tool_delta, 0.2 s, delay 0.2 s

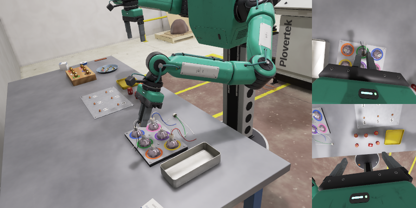R -121 229 1103, 0 100 0, -56 0 83, 110. L -102 435 701, -37 91 -20, -48 0 88, 16. Camera 537, -6 47 88, 99 13 0

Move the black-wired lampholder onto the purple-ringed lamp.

L501499497503500494484
